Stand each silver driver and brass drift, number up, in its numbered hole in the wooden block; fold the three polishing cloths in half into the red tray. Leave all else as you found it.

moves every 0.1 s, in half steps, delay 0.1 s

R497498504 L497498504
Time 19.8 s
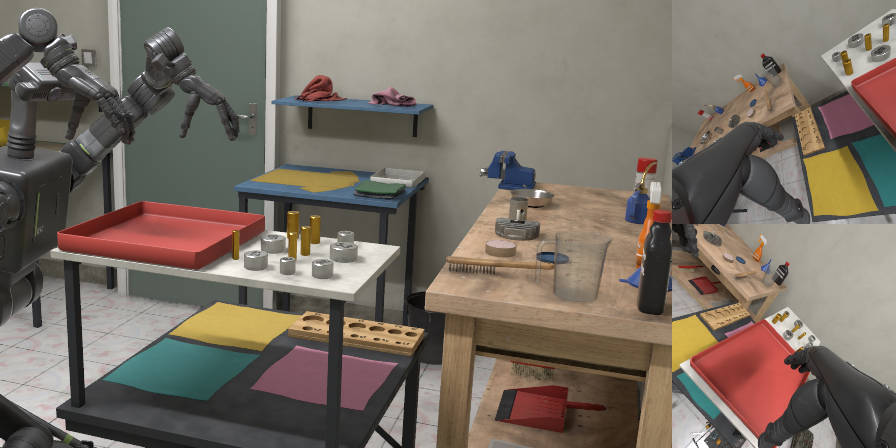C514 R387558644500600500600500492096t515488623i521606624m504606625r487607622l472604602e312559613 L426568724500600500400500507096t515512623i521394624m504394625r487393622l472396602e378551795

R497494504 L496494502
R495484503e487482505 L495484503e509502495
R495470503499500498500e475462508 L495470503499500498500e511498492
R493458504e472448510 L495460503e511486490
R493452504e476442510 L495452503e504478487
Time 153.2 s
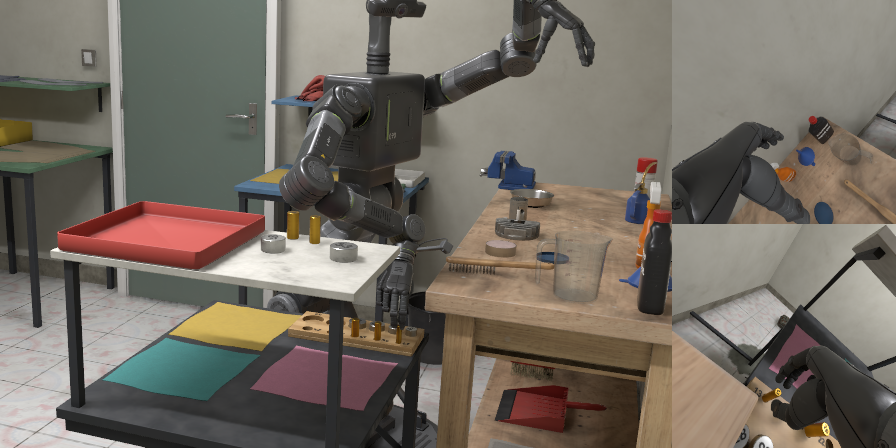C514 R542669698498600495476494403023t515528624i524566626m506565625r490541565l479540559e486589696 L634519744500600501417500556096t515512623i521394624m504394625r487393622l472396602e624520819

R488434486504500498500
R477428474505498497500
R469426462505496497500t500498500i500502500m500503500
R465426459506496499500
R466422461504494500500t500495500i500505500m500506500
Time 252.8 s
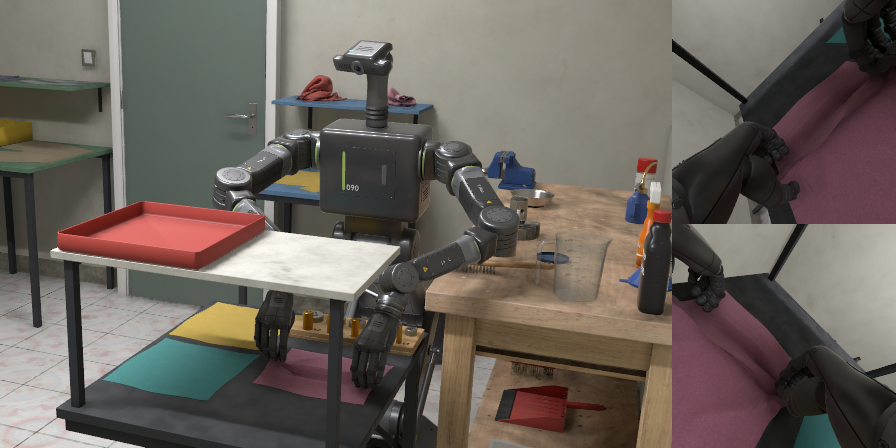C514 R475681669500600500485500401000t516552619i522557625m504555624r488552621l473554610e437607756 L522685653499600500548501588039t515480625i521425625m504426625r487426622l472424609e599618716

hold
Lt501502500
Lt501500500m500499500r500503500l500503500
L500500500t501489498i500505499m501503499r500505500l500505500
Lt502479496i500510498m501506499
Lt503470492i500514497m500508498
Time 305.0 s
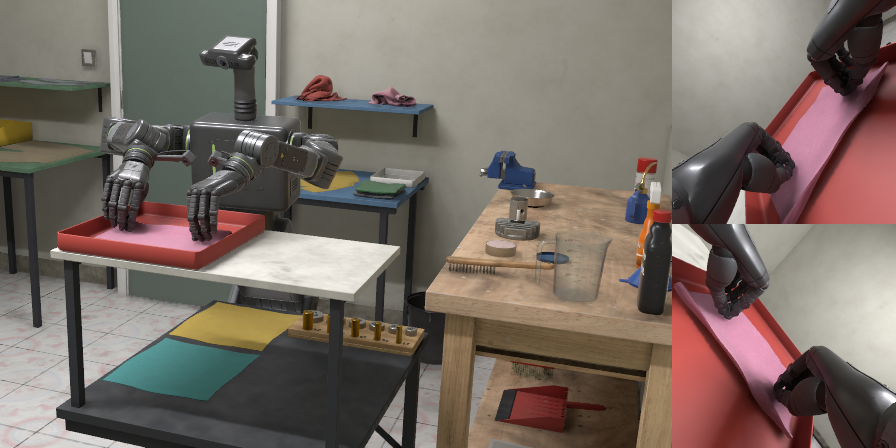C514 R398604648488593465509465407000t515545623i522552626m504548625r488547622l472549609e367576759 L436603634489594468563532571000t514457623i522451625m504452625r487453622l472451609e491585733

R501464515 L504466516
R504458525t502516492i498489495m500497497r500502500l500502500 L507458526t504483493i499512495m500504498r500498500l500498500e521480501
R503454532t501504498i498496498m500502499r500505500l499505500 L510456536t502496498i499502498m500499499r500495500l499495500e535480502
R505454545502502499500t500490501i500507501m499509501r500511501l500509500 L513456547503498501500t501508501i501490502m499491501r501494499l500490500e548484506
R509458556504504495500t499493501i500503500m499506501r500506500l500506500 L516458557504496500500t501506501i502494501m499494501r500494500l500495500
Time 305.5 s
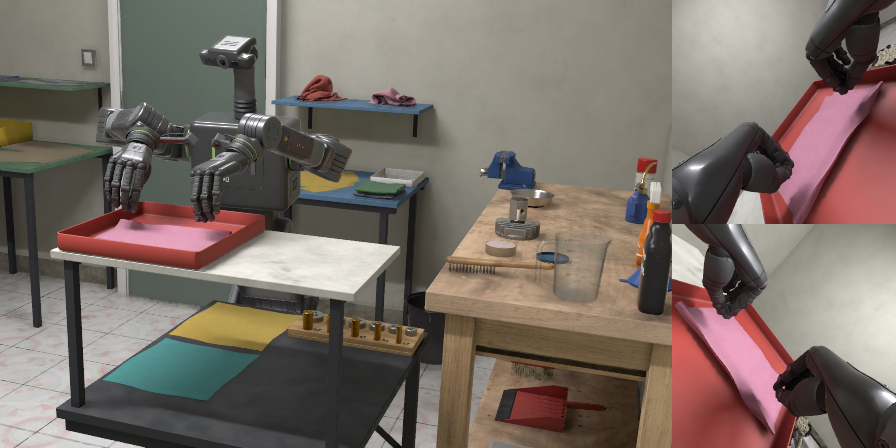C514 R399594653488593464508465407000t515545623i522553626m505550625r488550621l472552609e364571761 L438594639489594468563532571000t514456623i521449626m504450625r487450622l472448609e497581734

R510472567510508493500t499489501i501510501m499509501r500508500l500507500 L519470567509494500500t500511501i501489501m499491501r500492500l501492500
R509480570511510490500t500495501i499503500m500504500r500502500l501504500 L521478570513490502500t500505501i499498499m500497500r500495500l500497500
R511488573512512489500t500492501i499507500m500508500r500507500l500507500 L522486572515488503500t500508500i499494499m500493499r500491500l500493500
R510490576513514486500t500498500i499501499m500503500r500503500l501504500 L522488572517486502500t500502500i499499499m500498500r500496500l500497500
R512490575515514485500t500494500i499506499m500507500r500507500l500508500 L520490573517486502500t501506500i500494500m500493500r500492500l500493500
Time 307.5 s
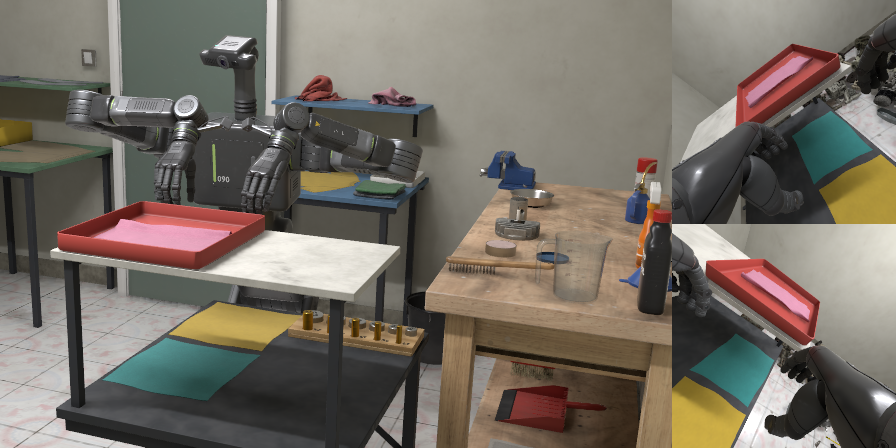C514 R413606718507599493472495404064t515508624i521586626m504586626r487586622l472589609e341563773 L457605703490599499535505594064t515492624i521414626m504413625r487413622l473413609e542584751

R507572530 L506570529504500500500
R508570528502500499500 L506570529
R508570528 L505570527502500499500
R508570528502500499500 L508570528
R506570529 L507570526
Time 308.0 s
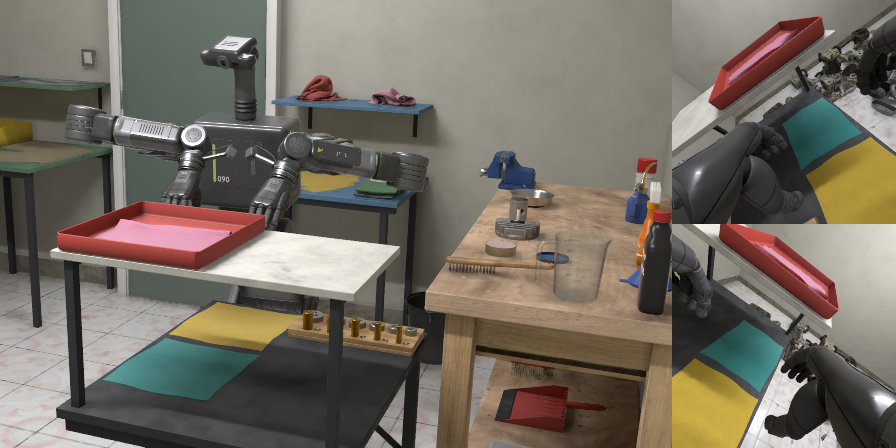C514 R415627725508600495472497404064t515507624i521587626m504586626r487586622l472589609e341571770 L459626711490599501535502594064t515493624i521414626m504413625r487413622l473411609e547591755

R505570527 L507570526
R507570526 L507570526
R507570526 L507570526
R508570528 L507572526e510520515
R508570528 L507570526
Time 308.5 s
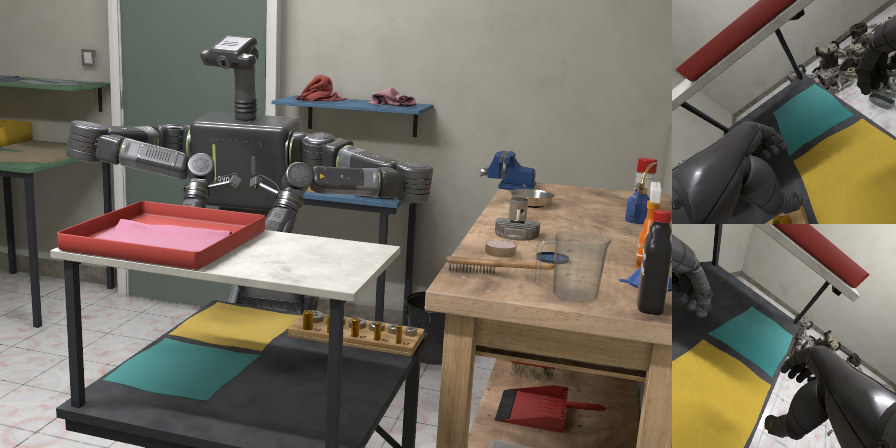C514 R417646732509600495472498404064t515507624i521587626m504586626r487586622l472589609e342581767 L462645717490599502535502594064t515493624i521414626m504413625r487413622l473411609e551599760

R507570526 L507568526
R505570527 L507570526
R507568526 L507570526
R506568524 L506570524
R505564518 L503564519
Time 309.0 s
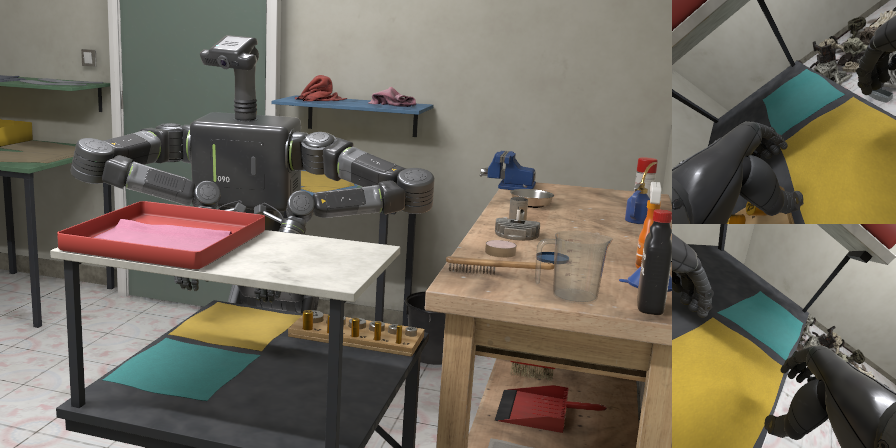C514 R419665738508600495472498404064t515507624i521587626m504586626r487586622l472589609e346593764 L464664723490599502535502594064t515493624i521414626m504413625r487413622l473411609e553605764

R502558512 L501556511
R498546505 L500546504
R497538504 L499538503e495512498
R499528503 L499528503e496506497
R499520503 L499520503
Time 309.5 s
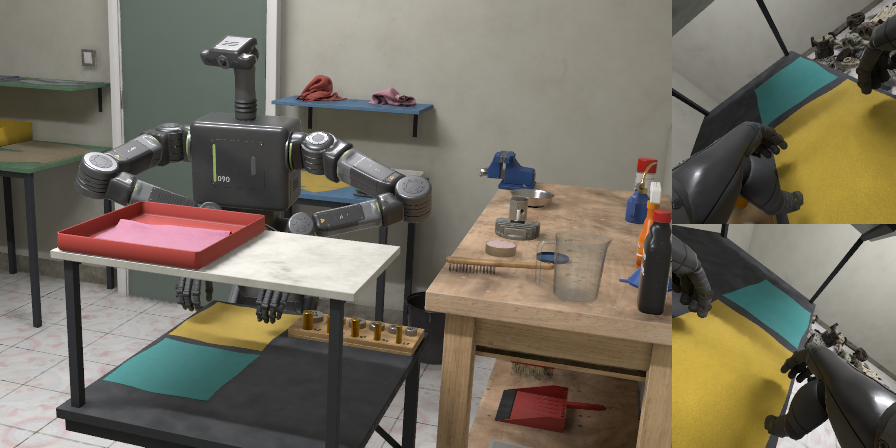C514 R420678740508600495472498404064t515507624i521587626m504586626r487586622l472589609e349603764 L464678725490599502535502594064t515493624i521414626m504413625r487413622l473411609e553611765

R498510501 L499510503
hold
hold
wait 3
L499496498
hold
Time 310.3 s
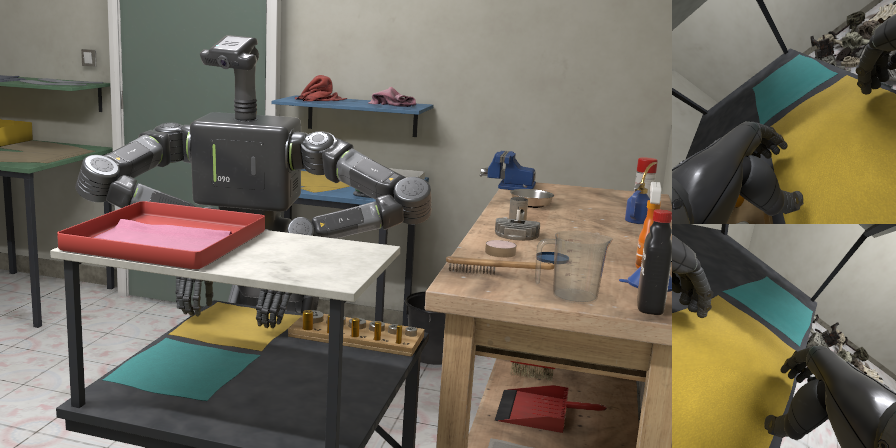C514 R420680740508600495472498404064t515507624i521587626m504586626r487586622l472589609e349605764 L464680725490599502535502594064t515493624i521414626m504413625r487413622l473411609e552612765

hold
hold
R498508501 L498508501
R498516501 L497518499
R498518501 L496522497
R500516500 L498516496
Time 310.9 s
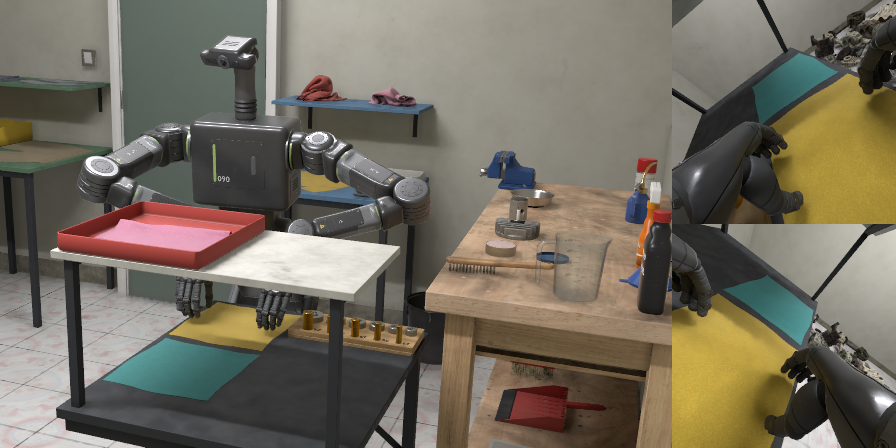C514 R420682740508600495472498404064t515507624i521587626m504586626r487586622l472589609e349606764 L464682725490599502535502594064t515493624i521414626m504413625r487413622l473411609e552613764

R498512501 L499512498
R498506501 L499506503
L499502503
hold
Lm501501500
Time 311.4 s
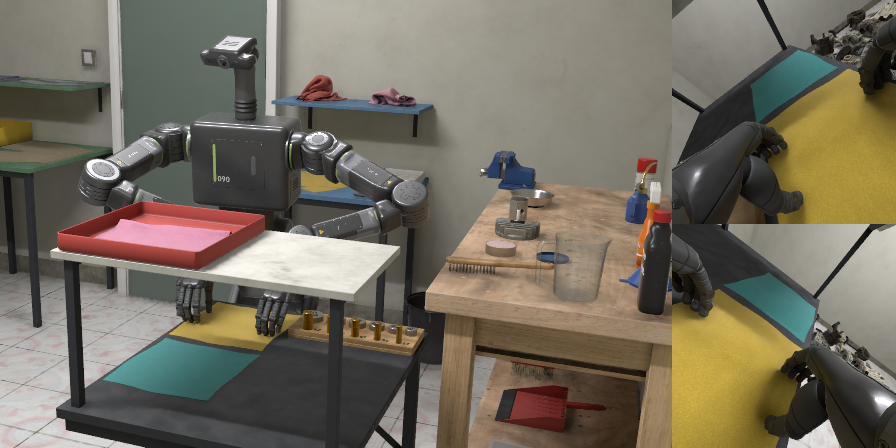C514 R420685740508600495472498404064t515507624i521587626m504586626r487586622l472589609e350607765 L464685724490599502535502594064t515492624i521414626m504413625r487413622l473411609e551614764

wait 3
R498500501 Lt501501500
Rm501501499
hold
Lm500501500
hold
hold
Rm499500501
R500502500t500503501i500498500m499498501r500499500l500499500 L499502503t500498500i500502500m500503500r500502500l500502500
Rt500505500i500499500m500499500r500496500l500495500 Lt500493500m500502500r500505500l500505500
R499502503t501513500i500495500m500497500 Lt501486500i499506500m500504500r500505500
Rt502522498i500491500m500495500 Lt501480498i499508499m500505499r500504500l500504500
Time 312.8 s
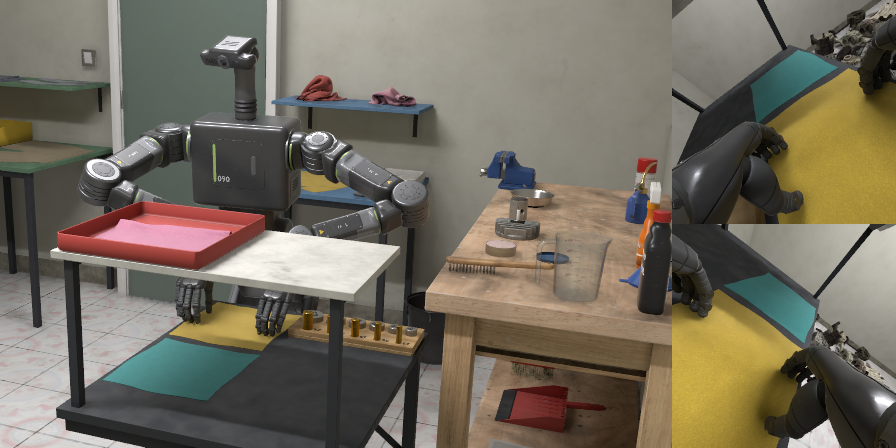C514 R420685739509600495472498404064t514507625i521585626m504586625r487585622l472586610e350607765 L464685724490599502535502594063t515492624i521415626m504414625r487415622l473414609e551614764

Rt502529496i499487499m500492499r500498500 Lt501479498i500509499m500507499r500503500
Rt502526495i499487498m500491499r500495500l500496500 Lt501481497i500508499m500507499r500505500l500504500
Rt501512497m500489499r500490500l500491500 Lt500491499i500506500m500507500r500508500l500507500
Rt500500501r500489500l500490500 L498500501t500499500i500503500m500507500r500508500l500508500
Rt499495502i501499500l500492500 Lt500502501
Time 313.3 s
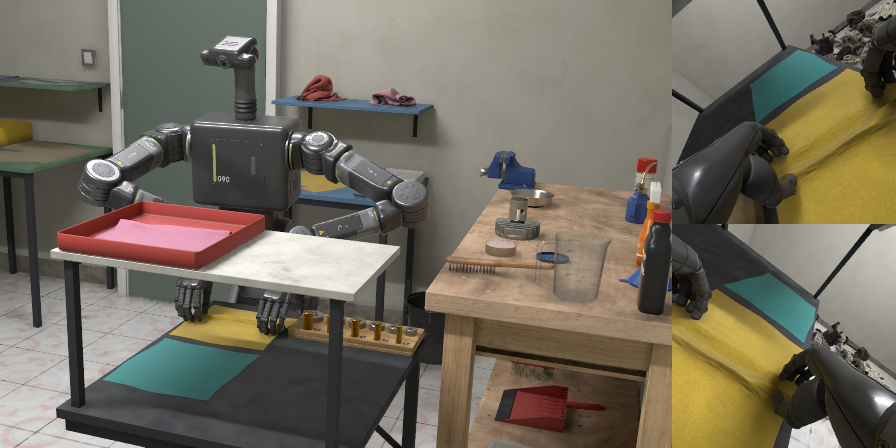C514 R420685739508600495472497404025t517536621i520571624m504580625r487580622l472581610e350608764 L464685724490599502535502594034t516472622i521426625m504420624r487421622l473419609e551615764

Rt499491502i501503501m500498500r500499500l500499500 Lt500505501i500499500m500502500r500501500l500501501
Rt499485502i501508501m500503500r500506500l500506500 Lt499510501i500495500m500498500r500495500l500495501
Rt499482502i500511501m500505501r500510500l501509500 Lt499513501i500493500m500496500r500492500l500493500
Rt499485502m500506501l500508500 Lt499513501m500495501r500493500l500493500
Rt499485501m500506501 Lt499513501m499496501
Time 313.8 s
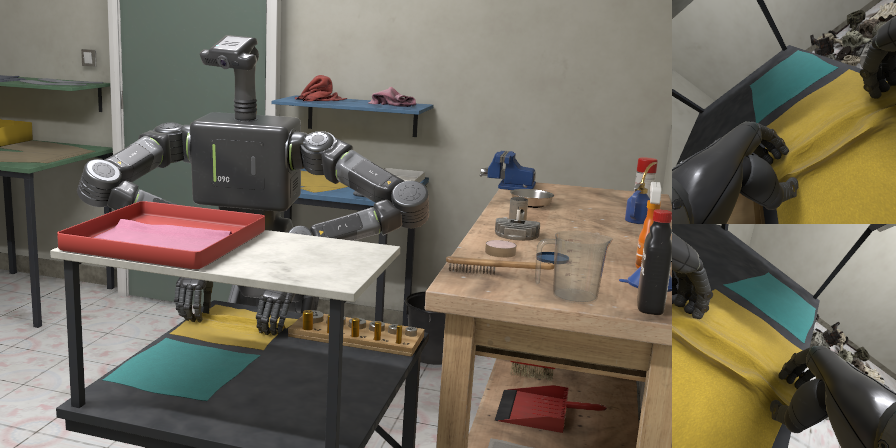C514 R420685739508600495472497404034t516526623i521574625m504576624r487575622l472577610e350608764 L464685724490599501535502594037t516476623i521425625m504423624r487425622l473423610e551615764

Rt499486501 Lt500512501m499497501l500498500
Rt499487500 Lt500511501i500499501
Rt499488500 Lt500510501
Rt499489500 Lt500509500
Rt500497500i500498500m500499500r500498500l500499500 Lt500503500i500502500m500501500r500501500l500502500
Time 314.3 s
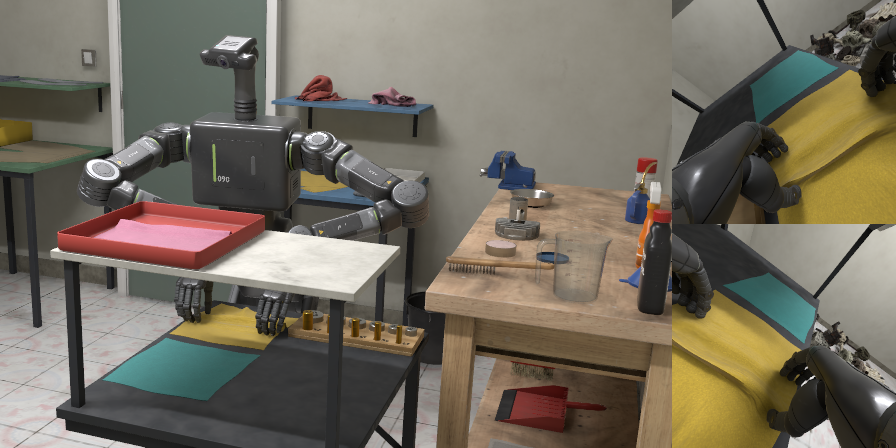C514 R420685739509600495472498404052t515514624i521580625m504581625r487581622l472583610e350607764 L464685724490599502535502594052t515486624i521420626m504420625r487420622l473417609e551614764

Rt500505500r500495500l500495500 Lt500494500i500503500r500505500l500506500
Rt501514499i500494500m500497500 Lt501485498i500507499m500504499
Rt501523497i500490499m500494499 Lt501477496i500510498m501506499
Rt501523496i500490499m500493499r500498500l500498500 Lt501481497i500508499m500506499r500503500l500502500
Rt501512498i500493499m500492499r500495500l500495500 Lt500492499m500506500r500505500l500505500
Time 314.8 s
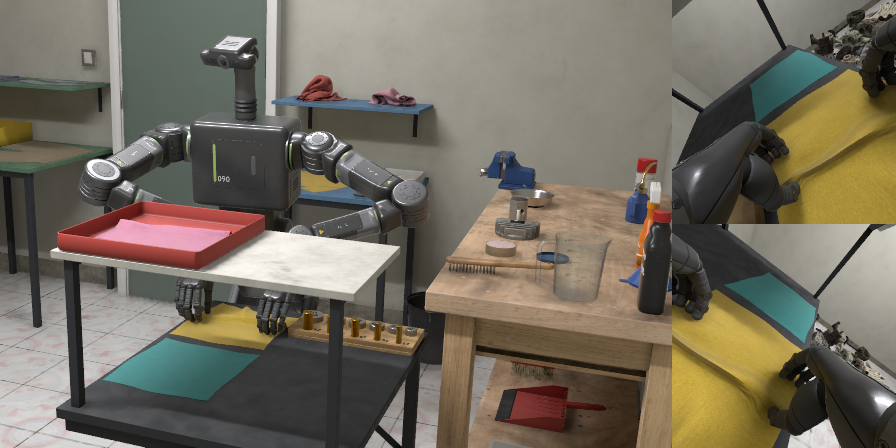C514 R420685740508600495472498404039t516523623i521574625m504581625r488576622l472578610e350608764 L464685724490599502535502594037t516476623i521427625m504422625r487424622l472423609e551614764

Rt500501500m500493500r500493500l500493500 Lt500502501r500506500l500506500
Rt499495502i500499500r500493500l501494500 Lt499504501m500505500r500506500l500506500
Rt499494502i500501501l501496500 Lt499504501
Rt499493502i500503501m500497500r500501500l500501500 L500500504502500499500t500505501i500498500m500503500r501500500l500499500
Rt499490501i500506501m500500501r500506500l500505500 Lt500509502i500495501m500500501r500495500l500494500
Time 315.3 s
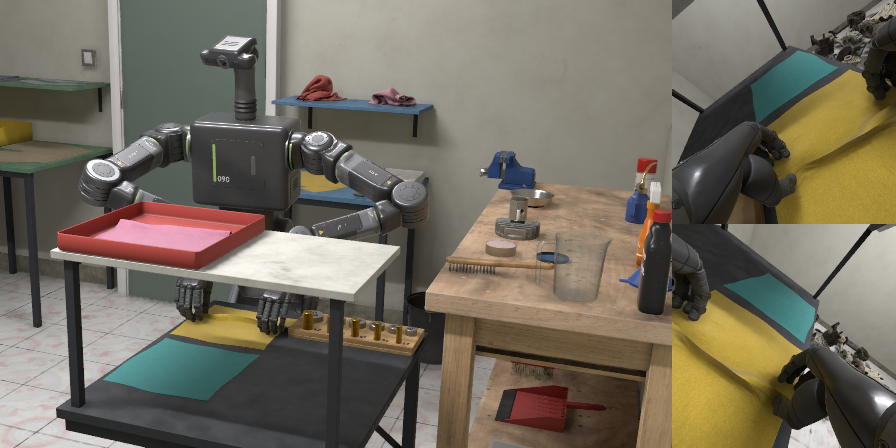C514 R420685739508600495472497404025t516531623i521568624m504575625r488568622l473570610e350608764 L464685723490599501535503594028t515471623i521431625m504425625r487432622l472430609e551615764

Rt500488501i500507500m500501500r500509500l500508500 Lt500510501i500493501m500498500r500492500l500492500
Rt500489501i500506500m500502500 Lt500508501r500493500l500493500
Rt500490501 Lt500507500m500498500r500496500
Rt500491501 Lt499507501
Rt500490501 Lt499508501
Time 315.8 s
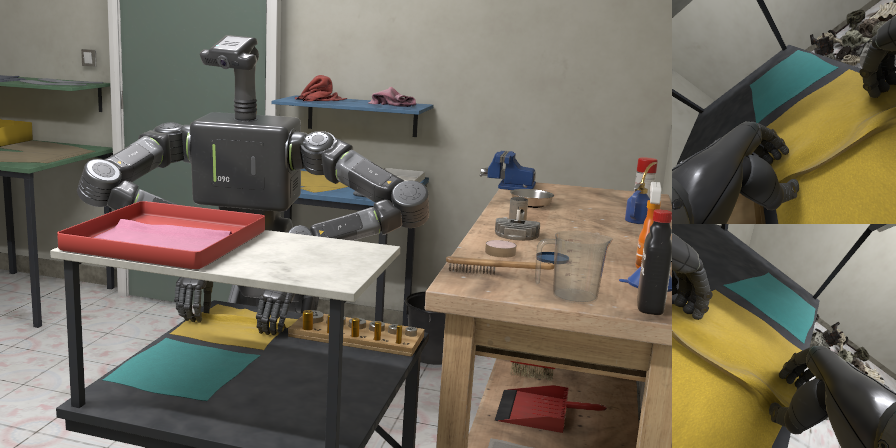C514 R420685739508600495472497404039t515522624i521576625m504576625r487577622l473578610e350607764 L464685724490599502535502594040t515479624i521424625m504424625r488424622l472421610e551614764

Rt500490501m500501501
Rt500490501 Lt499507500
Rt499490501 Lt499507500m500499501
Rt499490500 Lt500507500
Rt499491500m499502500 Lt500506500
hold
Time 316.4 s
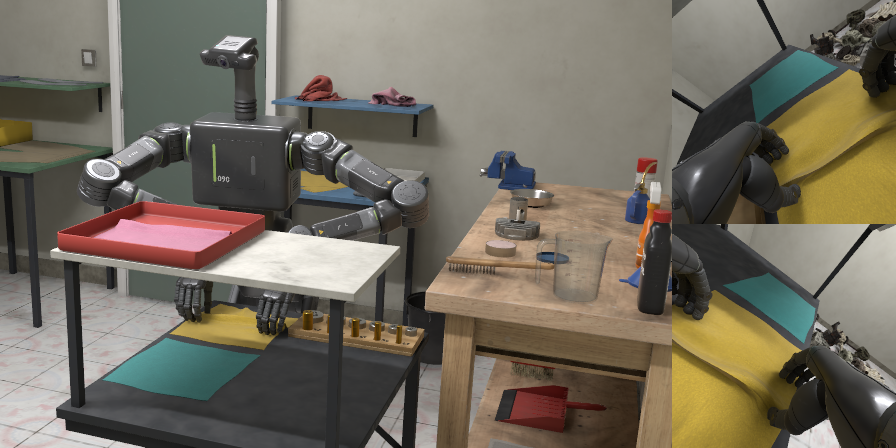C514 R420685739508600495471498404044t515517624i521576625m504576625r487577622l473578610e350607764 L464685724490599502535502594046t515484624i521424625m504424625r488423622l472421610e551614764

hold
Rt500504500i500498500m500498500r500495500l500497500 Lt500499500i500502500m500501500r500502500l500501500
Rt501515498i500493499m501495499r500494500l500495500 Lt500496500r500505500l500505500
Rt502525495i500488498m501493499 Lt501486499i500507499m500504499r500506500l500506500
Rt502528493i500487497m501491498r500497500l500496500 Lt502475496i500512498m500507499l500505500
Rt501516496i500492499m500492499r500496500l500495500 Lt502472494i500513497m500509498r500503500l500504500
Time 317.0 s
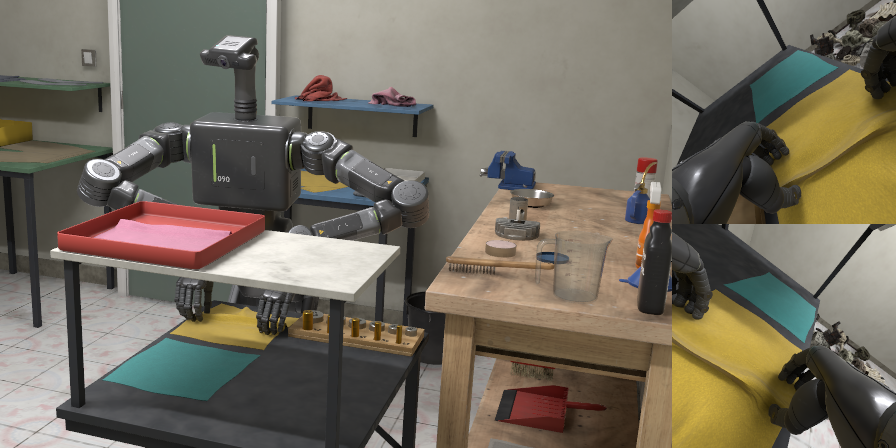C514 R420685740508600495472498404030t516526623i521569624m504574625r488572622l473574610e350608765 L464685724490599502535502594044t515484624i521427625m504424625r488428622l472425610e551614764

Rt500501501i500498501r500494500l500494500 Lt501484496i500509498m500508499r500505500l500505500
Rt499494503r500496500l500496500 Lt500498500i500503500m500507500r500506500l500507500
Rt499489503i500505501m500499500r500501500l500501500 Lt499506502i500500501r500507500l500506500
Rt499485503i500508501m500503501r500505500l500506500 Lt499508503i500498501l500505500
Rt499485503i500509501m500504501r500506499l500507499 Lt499507502i500499501m500504500r500504500l501504500
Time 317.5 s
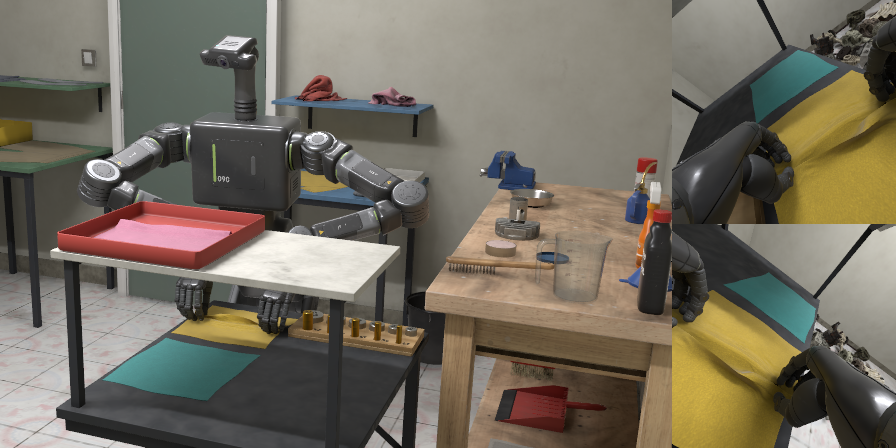C514 R420685739508600495472497404015t516536622i521564624m504569624r488567622l472568610e350608764 L464685724490599502535502594012t516462621i521439623m504431625r488435622l472434610e551614764

Lt499506502i500498501
Rt499492502m500504502r500502500
Rt499494501i500498500m499501501r500499500l500499500 Lt500503501i500498501m500502500
Ri500498500m499501501 Lt500504501i500496501m500501500r500496500l499496500
Rt499494501 Lt500506501i500494501m500498500r500492500l500492500
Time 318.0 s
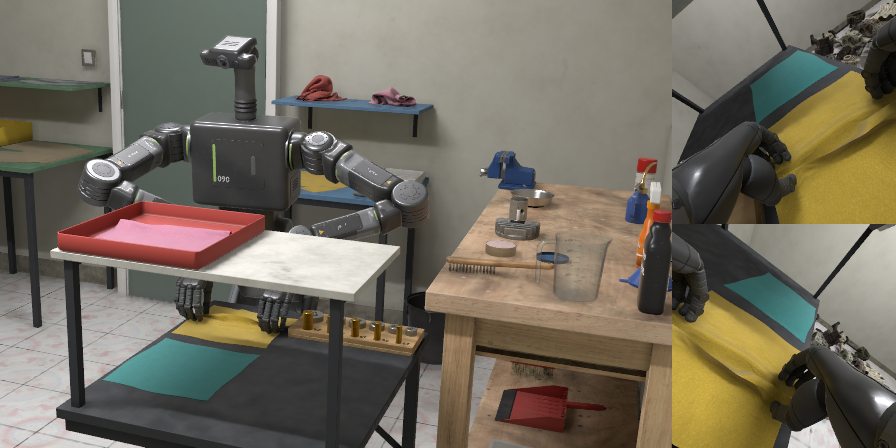C514 R420685739509600495472498404030t515526624i521571625m504571625r488572621l472574609e350607764 L464685724490599501535502594022t515471624i521436625m504433625r488438622l473437610e551614764

Rm500501501l500499500 Li500494500m500497500r500491500l500492500
Rt500494501 Lm500497500l500493500
Lt500504501
Rt500494501m500501501 Lt500505501m500497501
Lt500506501
Rt500499500m500500501r500496500l500496500 Lt500499500m500499500r500504500l500504500
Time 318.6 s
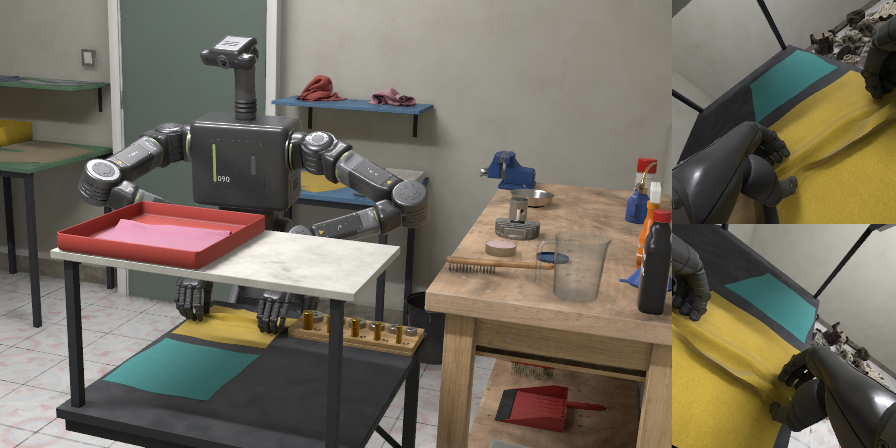C514 R420685739508600495472497404032t515524624i521570625m504570625r488571621l472573609e350607764 L464685724490599502535502594029t515473624i521429625m504430625r488429622l472427610e551614764

Rt500509498i500496499m500498499r500494500l500494500 Lt500495499i500503500m500501500r500506500l500506500
Rt501517496i500492499m500495499 Lt501490498i500505499m500502500
Rt502521494i500490498m500494498 Lt501489498i500506499
Rt501514496m500493499r500498500l500498500 Lm500503499
Rt500506499i500496499m500494499r500497500l500497500 Lt500495499m500503500r500501500l500501500
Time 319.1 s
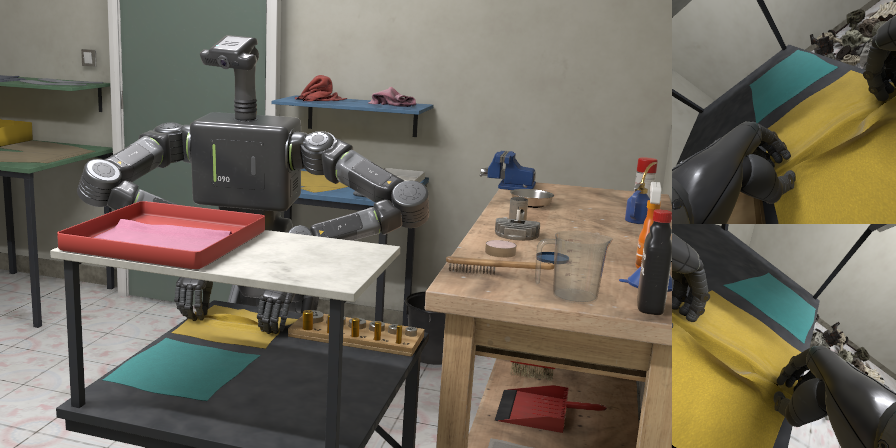C514 R420685739508600495472497404009t517541620i521562624m504568624r488565621l472567609e350608764 L464685724490599502535502594017t516464622i521434624m504431625r488435622l472433610e551614764

Rt499500501 Lt500496499i500503500m500504500r500502500l500502500
Rt499497501i500499500r500497500l500497500 Lt500498499i500502500
Rt499495502i500500501m500496500r500497500 Lt500501500i500501500r500502500l500502499
Rt499494502i500501501l500498500 Lt499503501r500502500l500502499
Rt499494502i500502501m500497500 Lt499505502i500499500m500502500
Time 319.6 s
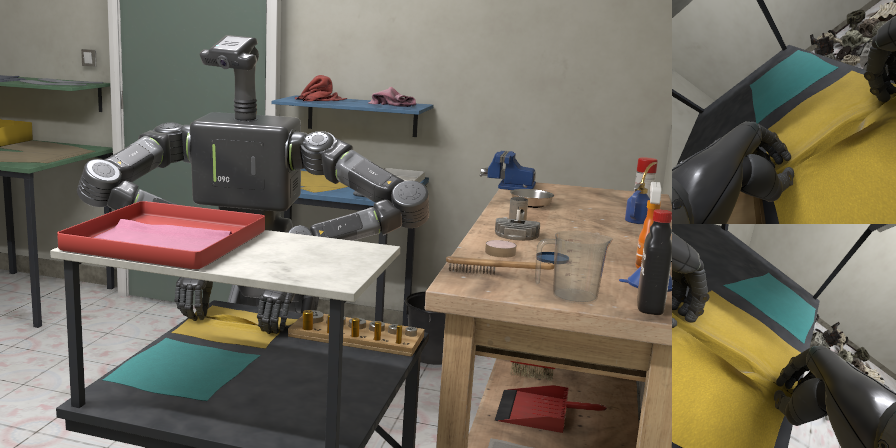C514 R420685739508600495472497404009t516540621i521561624m504567625r488561621l472563609e350608764 L464685724490599502535502594012t516461622i521436625m504433625r488437622l472435609e551614764

Rr500499500l500498500
Rt500496501 Lt500504501i500498500
Rt500497501i500501500
Rt500497501i500501500 Lt500503501i500499501m500501500
Rt500493501i500506501m500503500r500506501l500506501 Lt500508501i500495501m500497500r500495500l500495501
Rt500484501i500514501m500511501r500515501l499514501 Lt500517502i500488501m500489501r500489500l499485502
Rt500478501i500519501m500516501r500520500l500520501 Lt500524501i500483500m500484500r500479500l499481501
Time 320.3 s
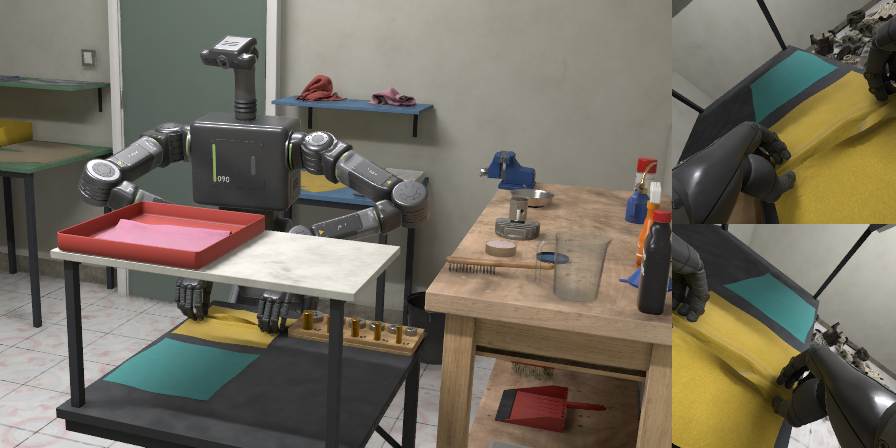C514 R420685739508600495472497404019t515532624i521565625m504567625r488561622l472562609e350607764 L464685724490599502535502594019t515466623i521433625m504433625r488437622l472435609e551614764

Rt499478501i500515500m500517501r500514500l501516500 Lt500523501m500484501l500486499
Rt499480500m500516500r500512499l502510499 Lt499520500m500486500r500488499l502490498
Rt499483499m500512499l501507499 Lt499516499m500490500
Rt499485499l500504499 L499502503t499513499i500499500m500492500l501497500
Rt499487499
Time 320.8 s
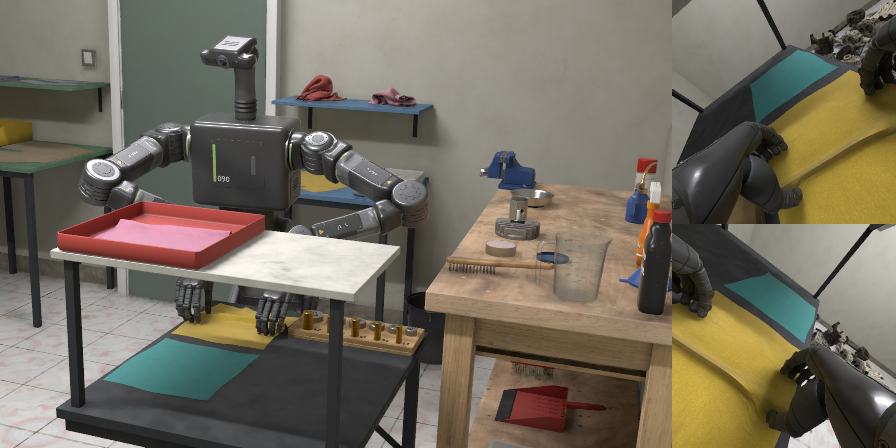C514 R420685739509600495472498404058t516512624i521584626m504587625r487583622l473584610e350607764 L464685724490599502535502594060t515490624i521416625m504414625r488416622l472414609e551614764

Rt499496500m500503500r500499500l500499500 Lt500503500i500501500m500497500r500502500l500502500
Rt500511501i500497500m500497501r500497500l500497500 Lt501490500i500504500m500502500r500505500l500505500
Rt501523499i500491499m500493500 Lt501478499i500509499m500505500
Rt502532496i499486499m500490500 Lt502469497i500513499m500508500
Rm500491499r500498500l500499500 Lt501476498m500508500r500503500l500503500
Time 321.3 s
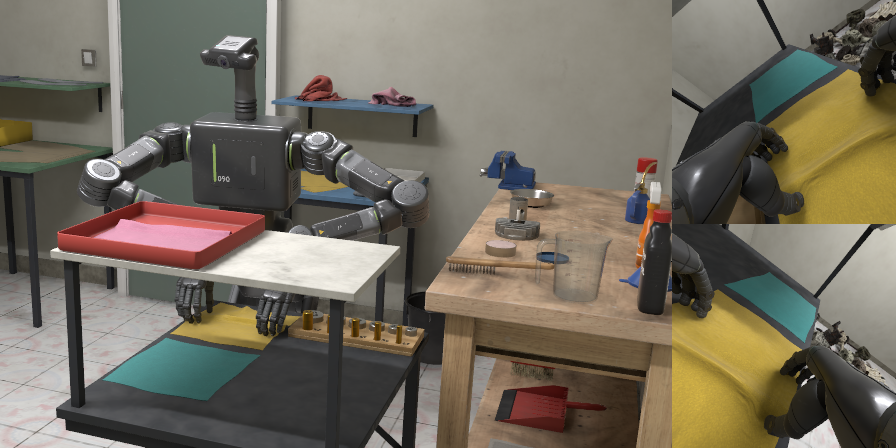C514 R420685740509600496472498404060t515510625i521581625m504589625r487583621l473584609e350607765 L464685724490599502535502594060t515491624i521420625m504413625r488419621l473417609e551614764

Rt500515497i500492499m500491500r500493500l500494500 Lt500489499i500507500m500509500r500507500l500507500
R498500501t499501500m500491500r500489500l500490500 Lt499500501i500504500m500509500r500510500l500510500
Rt499495502r500490500l500490500 Lt499504501i500502500m500509500r500509500l500509500
Rt499493502i500500501r500493500 Lt500504501r500507500l500506500
Rt499494502i500501501l500497500 Lt500504501m500506500r500505500l500504500
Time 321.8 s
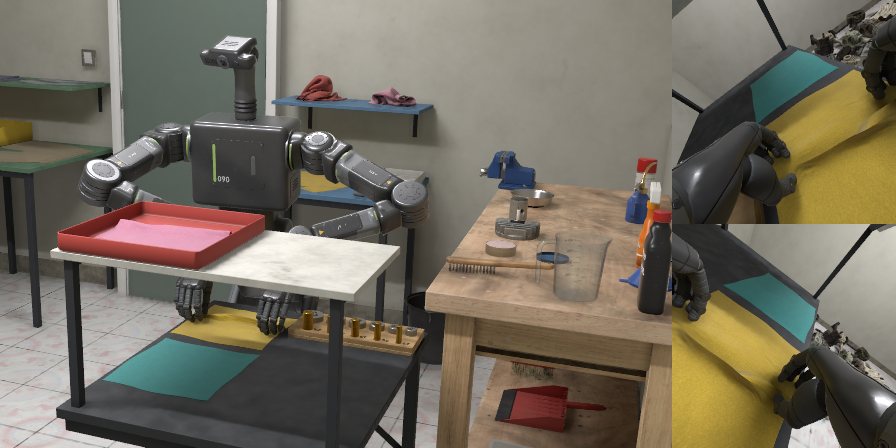C514 R420685739508600495472497404024t516535621i521568624m504580625r487574621l473576609e350607764 L464685723490599502535502594029t516470623i521432625m504421625r488428621l473426609e551614764

Rt500495501m500496500r500498500l500498500 Lt500503501
Rt500496501i500501500r500498500l500498500 Lt500503501l500502500
hold
Rt500497501i500501500 Li500500501r500501500l500501500
Rt500497501 Lt500502500m500505500
Ll500501500
Lr500501500
Rl500499500 Ll500501500
